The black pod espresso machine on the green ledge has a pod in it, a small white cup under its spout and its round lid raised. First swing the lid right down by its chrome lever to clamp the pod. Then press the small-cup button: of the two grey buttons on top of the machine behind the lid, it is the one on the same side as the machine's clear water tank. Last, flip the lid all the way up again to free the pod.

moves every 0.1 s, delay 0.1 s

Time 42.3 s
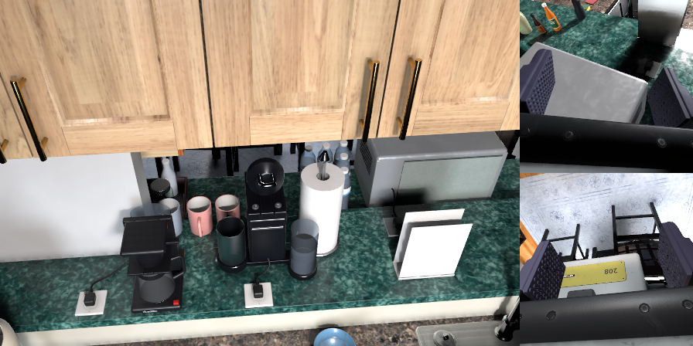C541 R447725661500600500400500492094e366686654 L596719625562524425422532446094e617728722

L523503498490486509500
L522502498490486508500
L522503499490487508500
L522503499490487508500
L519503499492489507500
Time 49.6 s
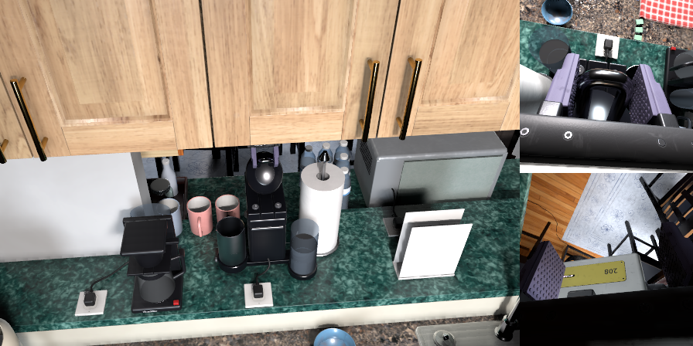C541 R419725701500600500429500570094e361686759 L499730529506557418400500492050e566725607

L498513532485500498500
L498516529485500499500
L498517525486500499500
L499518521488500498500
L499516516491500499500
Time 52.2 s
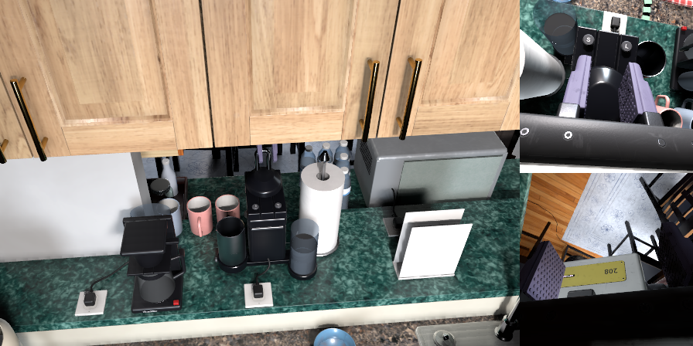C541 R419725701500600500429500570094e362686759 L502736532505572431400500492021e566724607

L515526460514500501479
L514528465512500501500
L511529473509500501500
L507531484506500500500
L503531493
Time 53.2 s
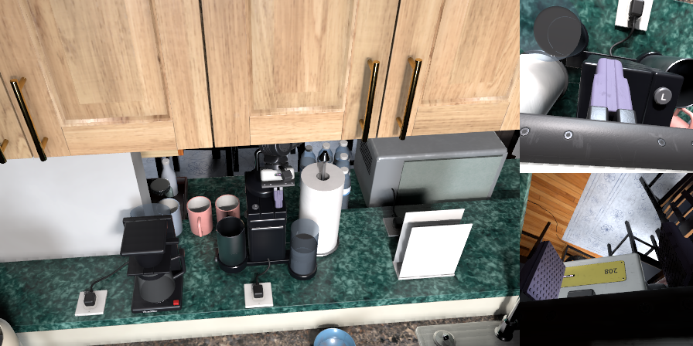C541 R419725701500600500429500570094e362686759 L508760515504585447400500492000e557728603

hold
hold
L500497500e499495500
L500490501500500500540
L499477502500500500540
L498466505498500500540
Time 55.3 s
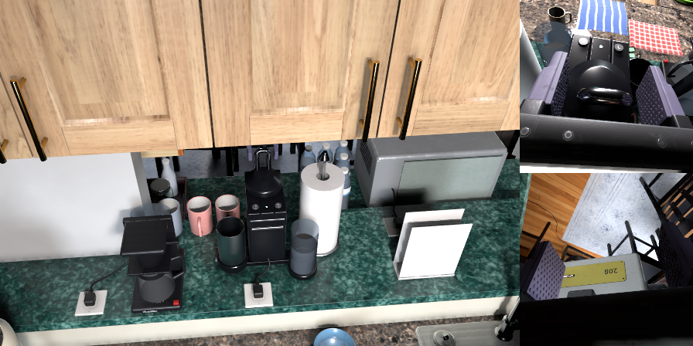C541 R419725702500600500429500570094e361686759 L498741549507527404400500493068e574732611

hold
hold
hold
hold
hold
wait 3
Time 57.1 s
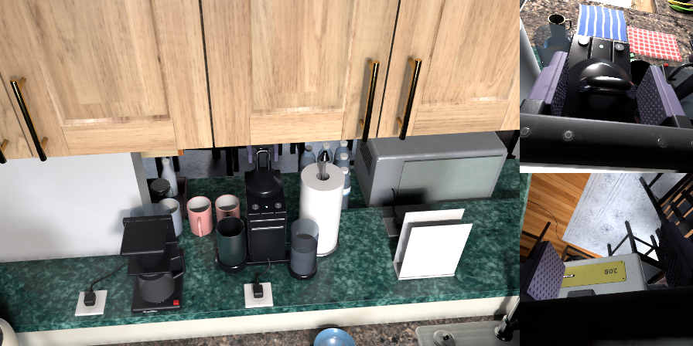C541 R419725701500600500429500570094e361686759 L498742549507523403400500493068e574733611

hold
hold
hold
hold
hold
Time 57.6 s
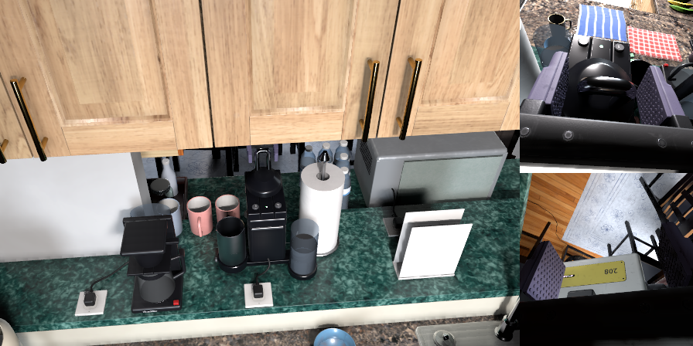C541 R419725701500600500429500570094e361686759 L498742549507523403400500493068e574733611

hold
hold
hold
hold
hold
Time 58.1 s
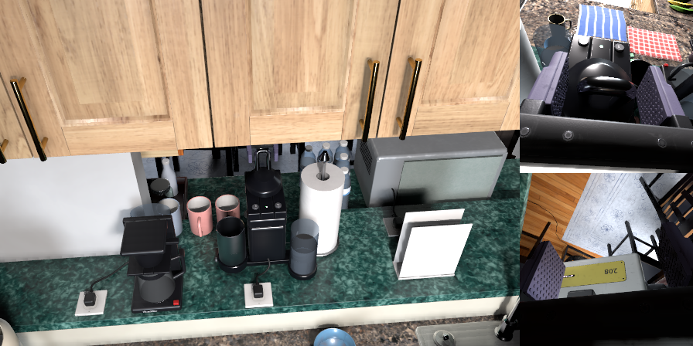C541 R419725701500600500429500570094e361686759 L498742549507523403400500493068e574733611

hold
hold
hold
hold
hold
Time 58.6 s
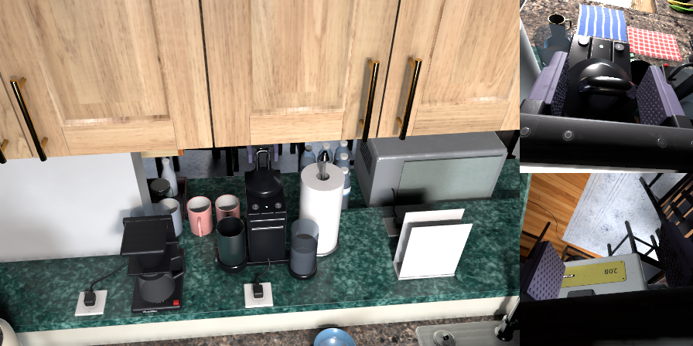C541 R419725701500600500429500570094e361686759 L498742549507523403400500493068e574733611

hold
hold
hold
hold
hold
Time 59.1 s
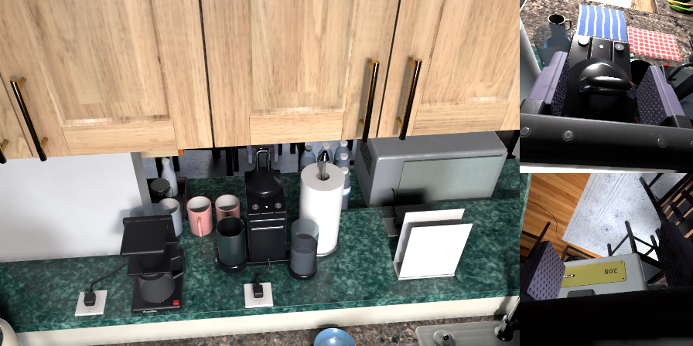C541 R419725701500600500429500570094e361686759 L498742549507523403400500493068e574733611

hold
hold
hold
hold
hold
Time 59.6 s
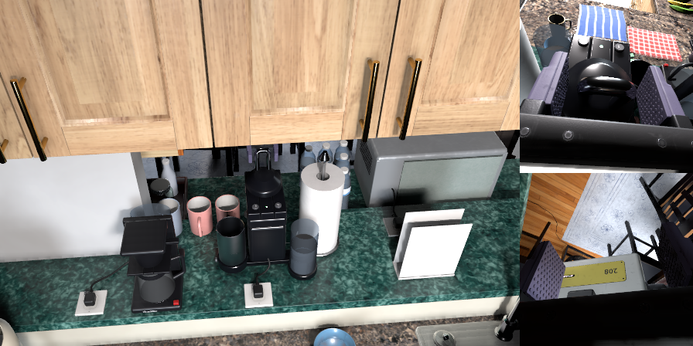C541 R419725701500600500429500570094e361686759 L498742549507523403400500493068e574733611

hold
hold
hold
hold
hold
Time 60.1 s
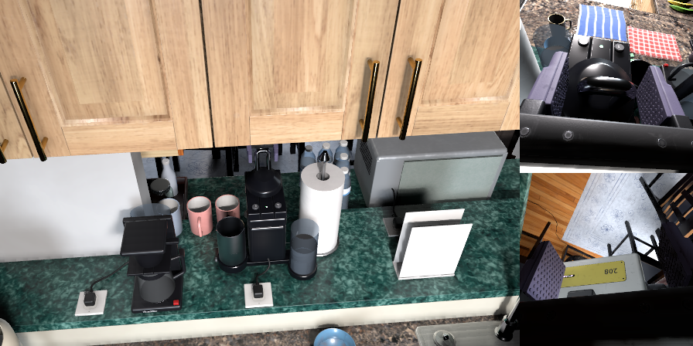C541 R419725701500600500429500570094e361686759 L498742549507523403400500493068e574733611

hold
hold
hold
hold
hold
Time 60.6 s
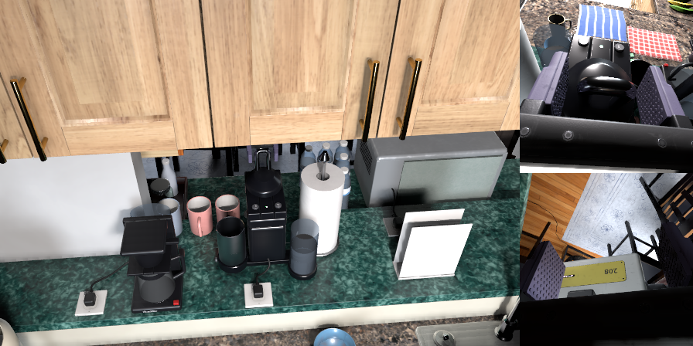C541 R419725701500600500429500570094e361686759 L498742549507523403400500493068e574733611

hold
hold
hold
hold
hold
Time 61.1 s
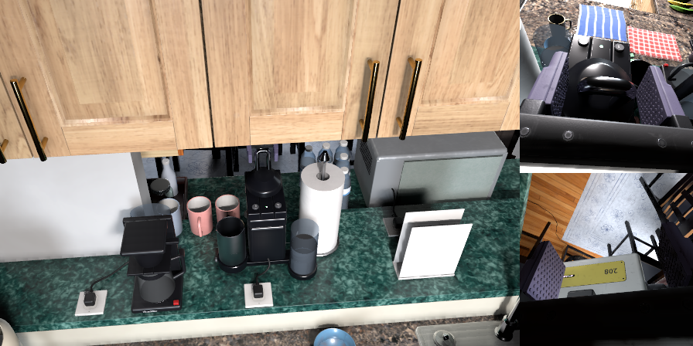C541 R419725701500600500429500570094e361686759 L498742549507523403400500493068e574733611

hold
hold
hold
hold
hold
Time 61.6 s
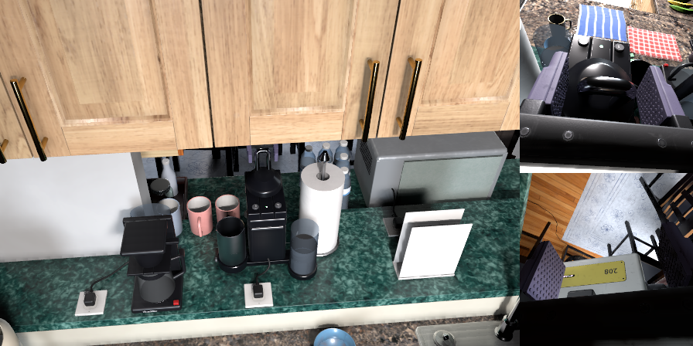C541 R419725701500600500429500570094e361686759 L498742549507523403400500493068e574733611

hold
hold
hold
hold
hold
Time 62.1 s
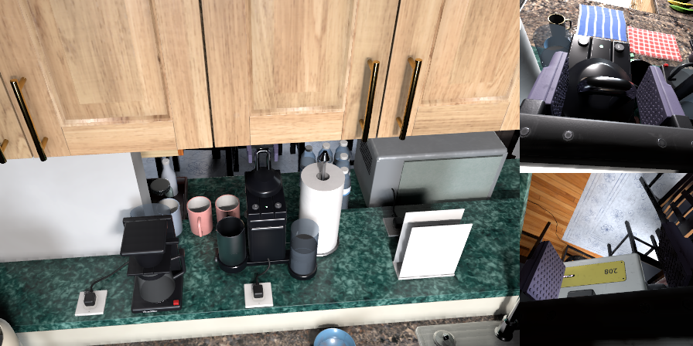C541 R419725701500600500429500570094e361686759 L498742549507523403400500493068e574733611

hold
hold
hold
hold
hold
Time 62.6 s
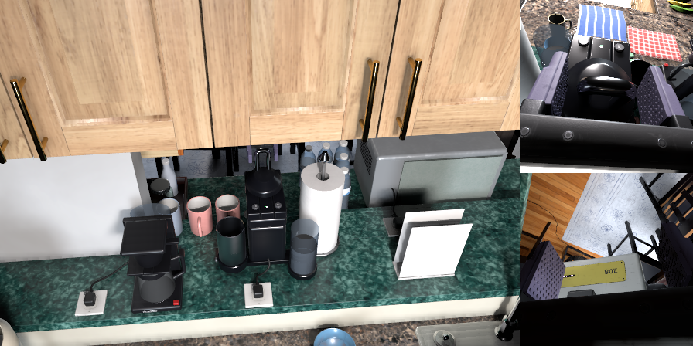C541 R419725701500600500429500570094e361686759 L498742549507523403400500493068e574733611

hold
hold
hold
hold
hold
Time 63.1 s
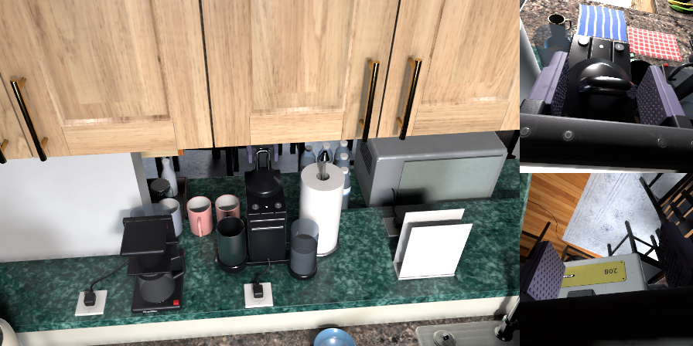C541 R419725701500600500429500570094e361686759 L498742549507523403400500493068e574733611

hold
hold
hold
hold
hold
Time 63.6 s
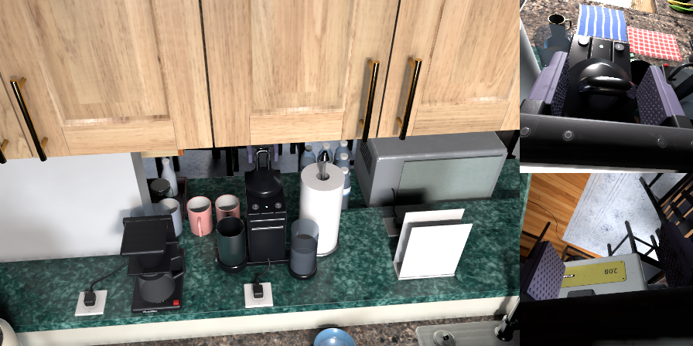C541 R419725701500600500429500570094e361686759 L498742549507523403400500493068e574733611

hold
hold
hold
hold
hold
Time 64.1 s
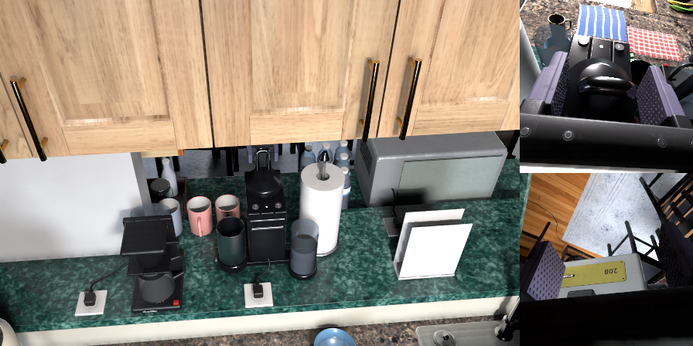C541 R419725701500600500429500570094e361686759 L498742549507523403400500493068e574733611

hold
hold
hold
hold
hold
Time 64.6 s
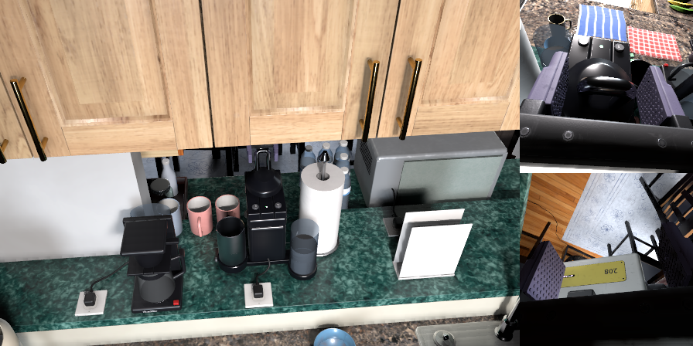C541 R419725701500600500429500570094e361686759 L498742549507523403400500493068e574733611

hold
hold
hold
hold
hold
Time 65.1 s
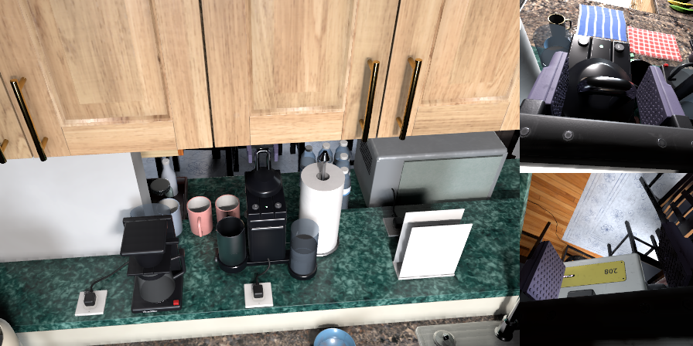C541 R419725701500600500429500570094e361686759 L498742549507523403400500493068e574733611

hold
hold
hold
hold
hold
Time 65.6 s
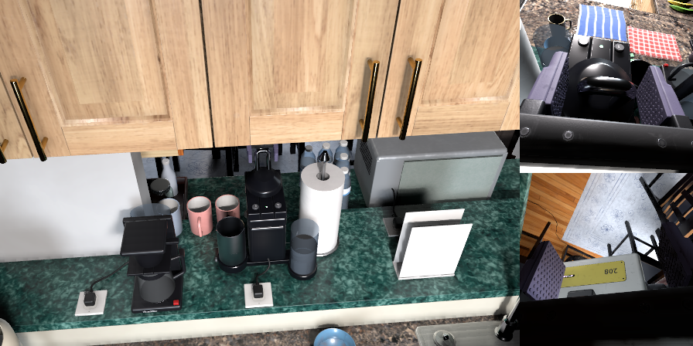C541 R419725701500600500429500570094e361686759 L498742549507523403400500493068e574733611

hold
hold
hold
hold
hold
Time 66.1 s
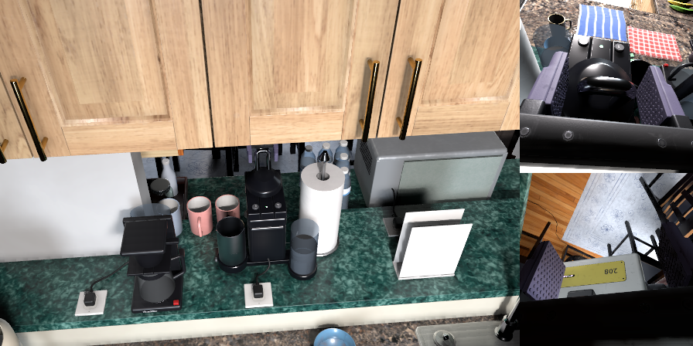C541 R419725701500600500429500570094e361686759 L498742549507523403400500493068e574733611

hold
hold
hold
hold
hold
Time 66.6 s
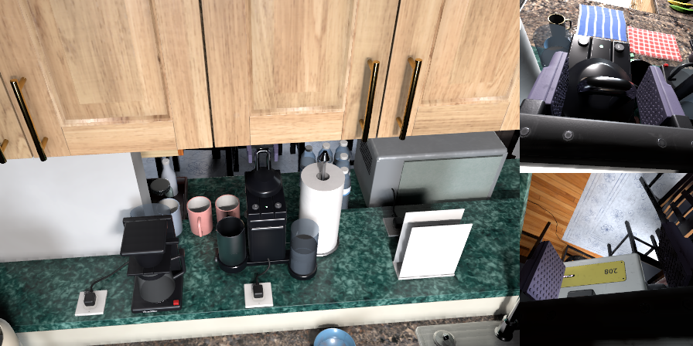C541 R419725701500600500429500570094e361686759 L498742549507523403400500493068e574733611

hold
hold
hold
hold
hold
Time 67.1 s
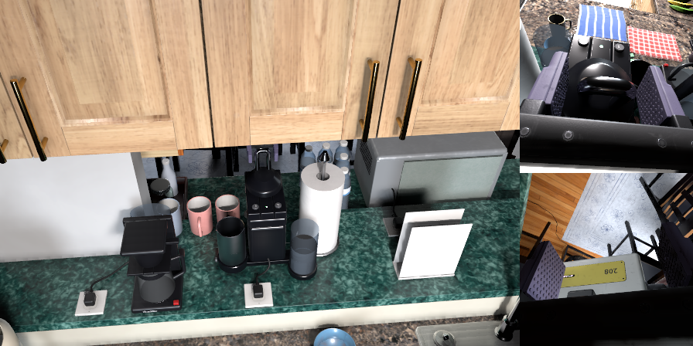C541 R419725701500600500429500570094e361686759 L498742549507523403400500493068e574733611

hold
hold
hold
hold
hold
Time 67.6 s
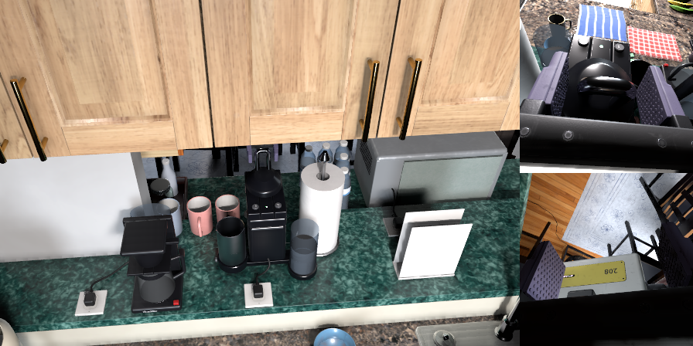C541 R419725701500600500429500570094e361686759 L498742549507523403400500493068e574733611

hold
hold
hold
hold
hold
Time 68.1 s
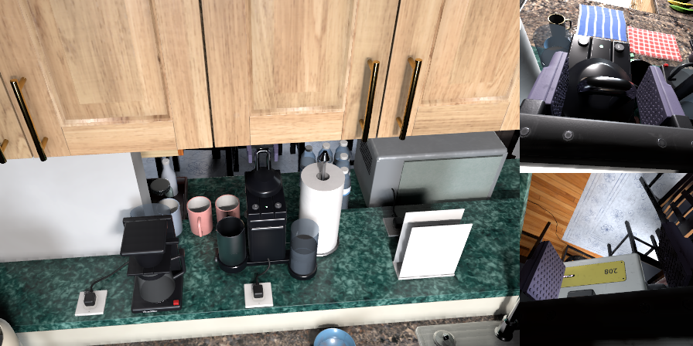C541 R419725701500600500429500570094e361686759 L498742549507523403400500493068e574733611

hold
hold
hold
hold
hold
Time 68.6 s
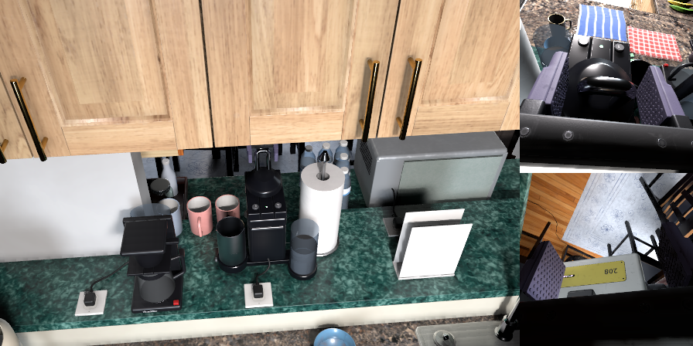C541 R419725701500600500429500570094e361686759 L498742549507523403400500493068e574733611

hold
hold
hold
hold
hold
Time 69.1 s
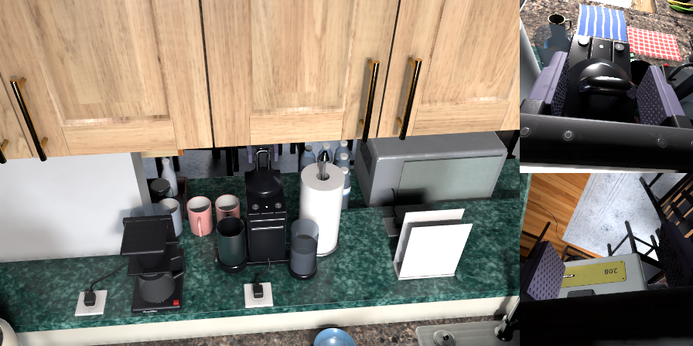C541 R419725701500600500429500570094e361686759 L498742549507523403400500493068e574733611

hold
hold
hold
hold
hold
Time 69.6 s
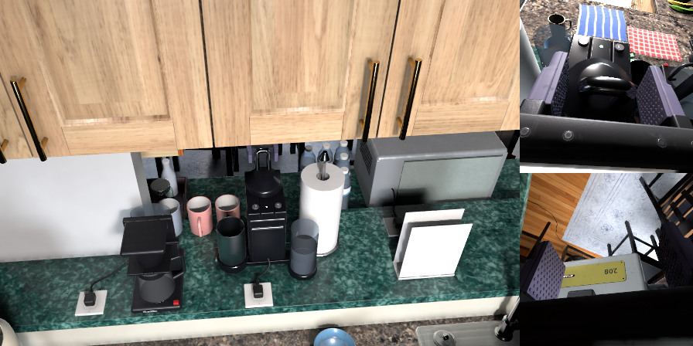C541 R419725701500600500429500570094e361686759 L498742549507523403400500493068e574733611

hold
hold
hold
hold
hold
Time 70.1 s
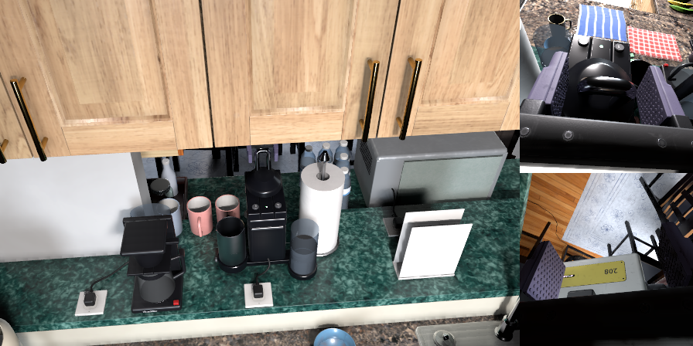C541 R419725701500600500429500570094e361686759 L498742549507523403400500493068e574733611

hold
hold
hold
hold
hold
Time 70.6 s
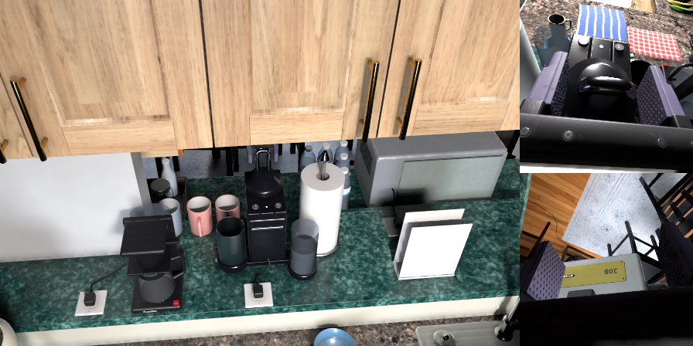C541 R419725701500600500429500570094e361686759 L498742549507523403400500493068e574733611

hold
hold
hold
hold
hold
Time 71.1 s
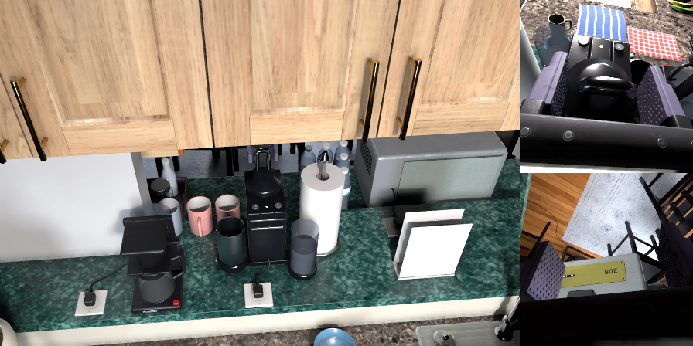C541 R419725701500600500429500570094e361686759 L498742549507523403400500493068e574733611

hold
hold
hold
hold
hold
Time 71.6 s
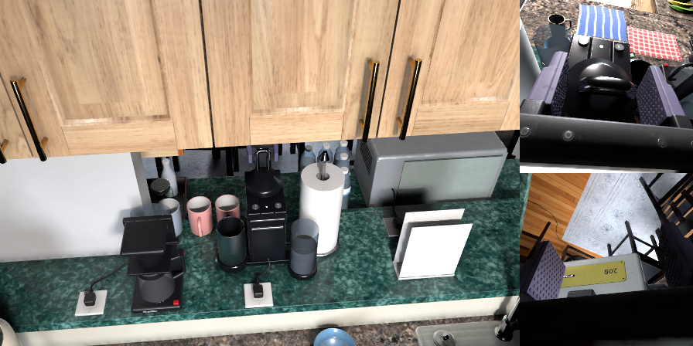C541 R419725701500600500429500570094e361686759 L498742549507523403400500493068e574733611

hold
hold
hold
hold
hold
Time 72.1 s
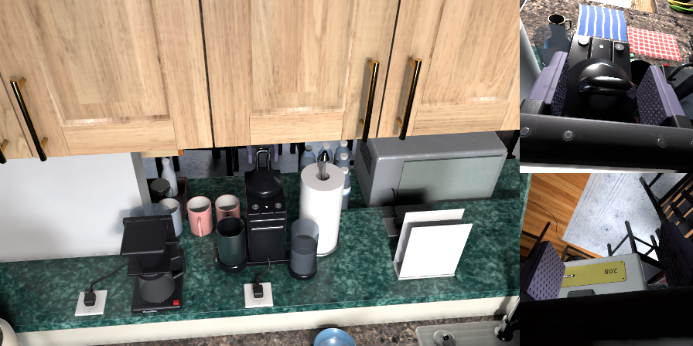C541 R419725701500600500429500570094e361686759 L498742549507523403400500493068e574733611

hold
hold
hold
hold
hold
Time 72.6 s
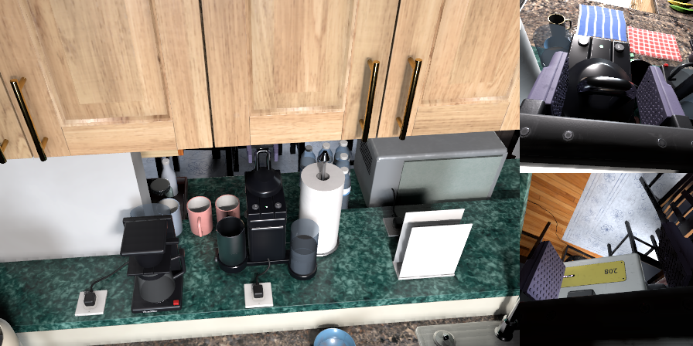C541 R419725701500600500429500570094e361686759 L498742549507523403400500493068e574733611

hold
hold
hold
hold
hold
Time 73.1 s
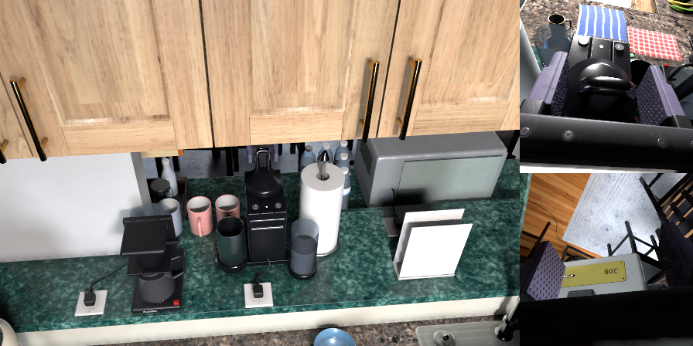C541 R419725701500600500429500570094e361686759 L498742549507523403400500493068e574733611

hold
hold
hold
hold
hold
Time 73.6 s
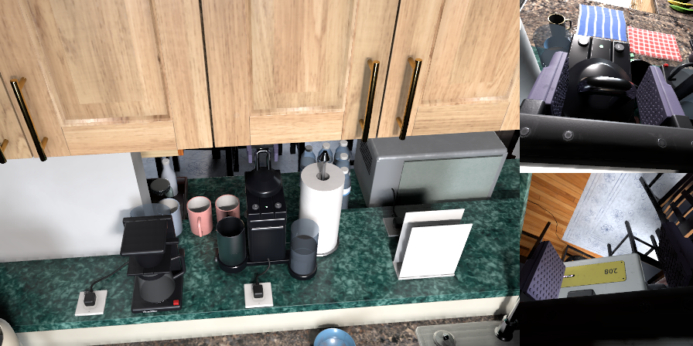C541 R419725701500600500429500570094e361686759 L498742549507523403400500493068e574733611

hold
hold
hold
hold
hold
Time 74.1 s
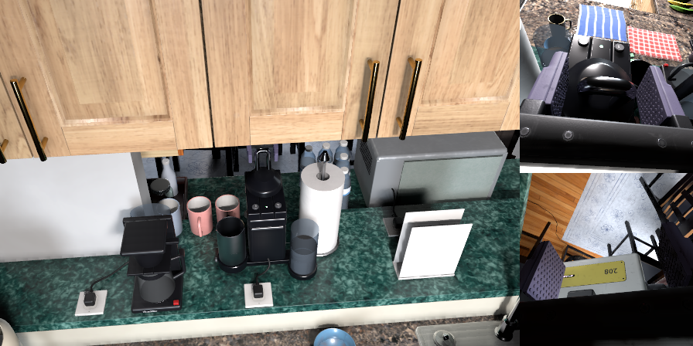C541 R419725701500600500429500570094e361686759 L498742549507523403400500493068e574733611

hold
hold
hold
hold
hold
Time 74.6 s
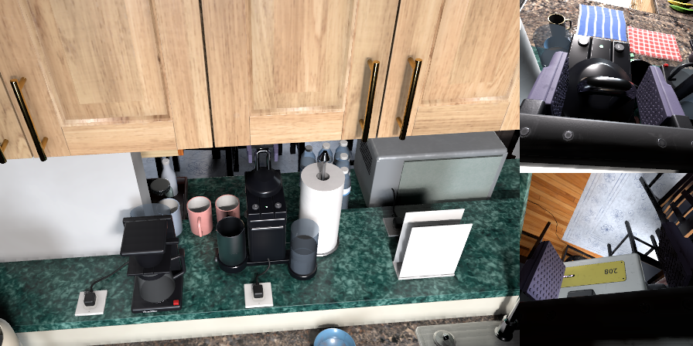C541 R419725701500600500429500570094e361686759 L498742549507523403400500493068e574733611

hold
hold
hold
hold
hold
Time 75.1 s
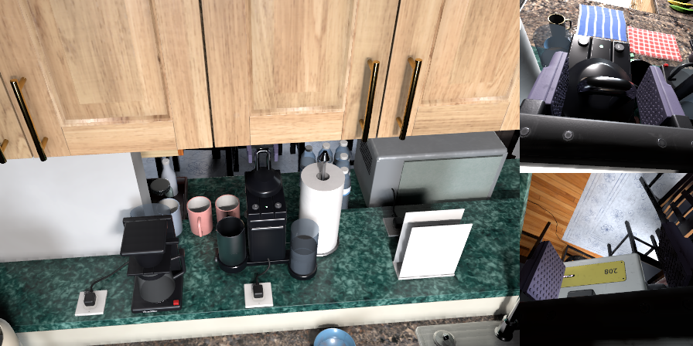C541 R419725701500600500429500570094e361686759 L498742549507523403400500493068e574733611

hold
hold
hold
hold
hold
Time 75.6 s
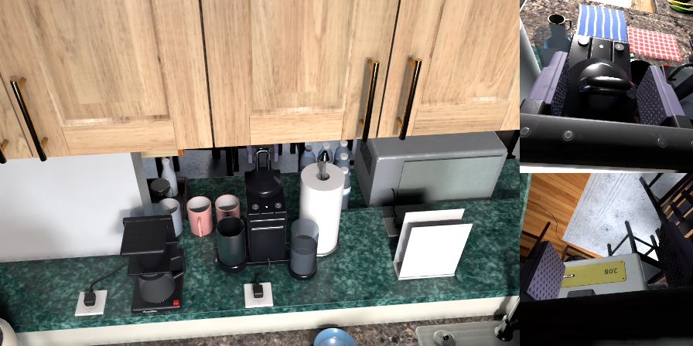C541 R419725701500600500429500570094e361686759 L498742549507523403400500493068e574733611

hold
hold
hold
hold
hold
